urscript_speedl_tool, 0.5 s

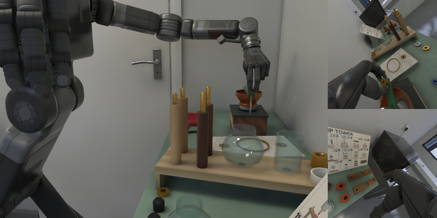R -110 29 277, 0 100 0, 36 0 -93, 96, tips 15 -12 123, 21 106 124, 4 106 125, -13 107 122, -28 104 102. L 295 191 944, 5 100 -4, 6 4 100, 17, tips 16 -30 124, 24 -63 126, 6 -62 125, -10 -42 56, -22 -42 51. Base. Camera 377, -1 26 96, 100 3 0

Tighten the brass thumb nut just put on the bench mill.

speedl(in_tool([0.000, -0.001, 0.000, 0.00, 0.00, 0.00]), a=5) # right
rq_move(0) # right
set_thumb([0.000, 0.000, 0.000]) # right
set_index([0.000, 0.000, 0.000]) # right
set_middle([0.000, 0.000, 0.000]) # right
set_ring([0.000, 0.000, 0.000]) # right
set_little([0.000, 0.000, 0.000]) # right
speedl(in_tool([0.000, 0.001, 0.001, 0.00, 0.00, 0.01]), a=5) # left
rq_move(179) # left
set_thumb([0.000, 0.015, 0.001]) # left
set_index([-0.001, -0.021, 0.001]) # left
set_middle([0.000, -0.019, 0.001]) # left
set_ring([0.000, -0.001, 0.006]) # left
set_little([0.000, 0.000, 0.000]) # left
set_base([0.000, 0.000, 0.000])
